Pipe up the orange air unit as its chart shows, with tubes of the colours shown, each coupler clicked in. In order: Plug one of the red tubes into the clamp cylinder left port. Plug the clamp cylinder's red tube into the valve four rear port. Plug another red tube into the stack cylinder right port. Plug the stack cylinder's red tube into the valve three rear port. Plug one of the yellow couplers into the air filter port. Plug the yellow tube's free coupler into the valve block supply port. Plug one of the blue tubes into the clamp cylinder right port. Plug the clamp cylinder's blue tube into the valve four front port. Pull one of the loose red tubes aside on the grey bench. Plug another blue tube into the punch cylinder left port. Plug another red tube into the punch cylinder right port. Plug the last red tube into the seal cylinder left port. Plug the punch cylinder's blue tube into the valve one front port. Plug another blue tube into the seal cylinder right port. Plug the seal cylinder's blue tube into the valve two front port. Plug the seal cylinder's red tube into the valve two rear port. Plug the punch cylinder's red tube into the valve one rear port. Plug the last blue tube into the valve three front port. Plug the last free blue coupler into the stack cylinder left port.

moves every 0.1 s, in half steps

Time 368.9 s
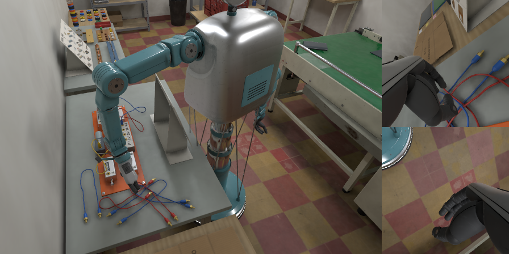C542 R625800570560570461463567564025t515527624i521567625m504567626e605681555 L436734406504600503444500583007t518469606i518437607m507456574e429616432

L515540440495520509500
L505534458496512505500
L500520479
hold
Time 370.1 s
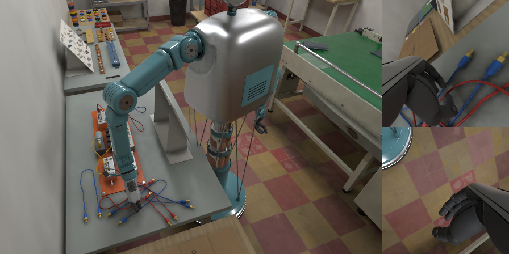C542 R625800570560570461463567564025t515527624i521567625m504567626e605681555 L437749396500600500452500588007t518469606i518437607m507456574e434631430

hold
L500504500
hold
Lt500498500i500502500
Lt500495500i500504500
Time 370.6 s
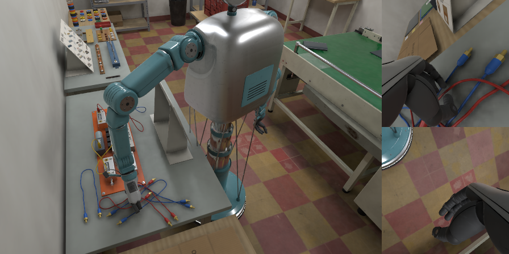C542 R625800570560570461463567564025t515527624i521567625m504567626e605681555 L437750396500600500452500588006t518468606i518437607m507456574e435632430

Li500504500
Li501505500
Li501505500
Lt500499500i501505500
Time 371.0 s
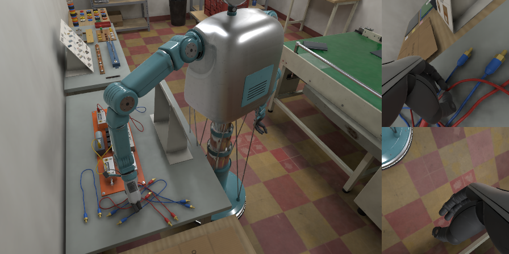C542 R625800570560570461463567564025t515527624i521567625m504567626e605681555 L437750396500600500452500588000t518464606i519443608m507456574e435632430

Lt500499500i500505500
Lt500498500i500505500
Lt500497500i500505499
Lt500496500i501505499
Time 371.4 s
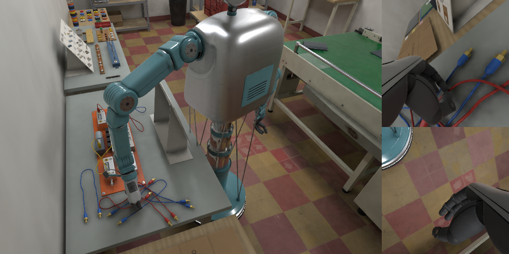C542 R625800570560570461463567564025t515527624i521567625m504567626e605681555 L437750396500600500452500588000t518463607i519448608m507456574e435632430

Lt500495499i501505498
Lt500498499i500502499
Lt500496497i501505497m500500498
Lt501494496i502507495m500500497
